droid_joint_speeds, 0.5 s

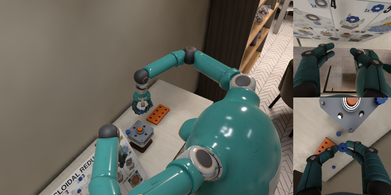R joints 95 42 -73 96 91 -88 30, 462 -53 152, 1 1 -100, 72 69 2, 17, tips 0 -18 145, 12 17 146, -12 16 146. L joints 125 103 -110 134 -74 79 -40, 313 322 218, -1 -1 -100, -1 -100 1, 39, tips 0 29 145, 12 -27 147, -12 -27 147. Torso joints 473. Base. Camera -83 642 1082, 43 -59 -69, -82 -58 -2

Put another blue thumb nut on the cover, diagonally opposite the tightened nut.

[0.05, -0.07, 0.02, 0.41, 0.03, -0.02, -0.77, 0.98, 0.000, 0.000, 0.000, 0.000, 0.000, 0.000, 0.000, 0.000, 0.000, 0.00, 0.00, 0.00, 0.00, 0.00, 0.00, 0.00, 0.69, 0.000, 0.000, 0.000, 0.000, 0.000, 0.000, 0.000, 0.000, 0.000, 0.000, 0.000, 0.000, 0.000]
